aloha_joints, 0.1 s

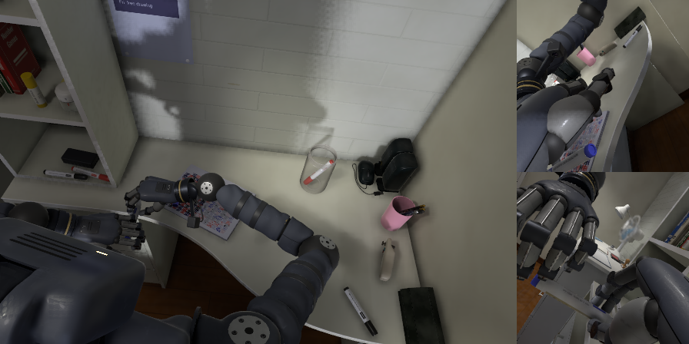R joints 58 31 -72 104 112 -37 -48, 426 90 152, -9 57 -82, -1 82 57, 12, tips 15 33 124, 23 60 125, 6 60 125, -10 43 56, -22 42 51. L joints 91 72 -112 143 86 -21 -21, 320 90 146, 13 -32 -94, -11 94 -34, 0, tips 65 -96 80, 23 -80 105, 5 -84 111, -13 -78 106, -32 -69 91. Torso joints 627. Camera -19 -201 957, 61 -2 -79, 8 -99 9
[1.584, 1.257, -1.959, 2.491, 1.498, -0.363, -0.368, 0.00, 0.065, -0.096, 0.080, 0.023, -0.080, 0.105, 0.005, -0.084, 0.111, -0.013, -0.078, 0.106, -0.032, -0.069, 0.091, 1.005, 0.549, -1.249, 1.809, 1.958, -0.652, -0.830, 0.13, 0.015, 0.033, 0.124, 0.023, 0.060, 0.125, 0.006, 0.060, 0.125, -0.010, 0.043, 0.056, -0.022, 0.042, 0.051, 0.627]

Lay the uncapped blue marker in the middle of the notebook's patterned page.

[1.588, 1.276, -1.959, 2.489, 1.552, -0.370, -0.427, 0.00, 0.065, -0.096, 0.080, 0.023, -0.080, 0.105, 0.005, -0.084, 0.111, -0.013, -0.078, 0.105, -0.032, -0.069, 0.091, 1.006, 0.549, -1.250, 1.809, 1.958, -0.652, -0.829, 0.00, 0.017, 0.042, 0.121, 0.023, 0.055, 0.124, 0.006, 0.056, 0.123, -0.011, 0.042, 0.056, -0.021, 0.041, 0.052, 0.627]
